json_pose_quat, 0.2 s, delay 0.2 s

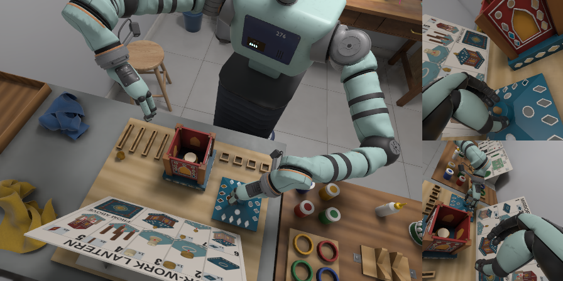R 582 -138 1103, 0 0 -100, 35 94 0, 35, tips 12 16 104, 18 64 105, 4 63 105. L 574 163 878, 0 0 -100, -71 71 0, 27, tips 13 -19 105, 18 -57 106, 3 -60 106. Base. Camera 807 140 1543, -46 -20 -87, -50 86 7
{"right": {"position": [0.582, -0.138, 1.103], "rotation": [0.000, 0.175, 0.985, 0.000], "gripper": 0.035, "thumb": [0.012, 0.016, 0.104], "index": [0.018, 0.064, 0.105], "middle": [0.004, 0.063, 0.105]}, "left": {"position": [0.574, 0.163, 0.878], "rotation": [0.001, 0.382, -0.924, -0.001], "gripper": 0.027, "thumb": [0.013, -0.019, 0.105], "index": [0.018, -0.057, 0.106], "middle": [0.003, -0.060, 0.106]}, "base": [0.000, 0.000, 0.000]}

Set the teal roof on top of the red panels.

{"right": {"middle": [0.003, 0.063, 0.105]}, "left": {"position": [0.574, 0.163, 0.869], "rotation": [0.001, 0.382, -0.924, 0.000], "gripper": 0.010, "thumb": [0.014, -0.030, 0.102], "index": [0.017, -0.049, 0.104], "middle": [0.003, -0.055, 0.104]}}
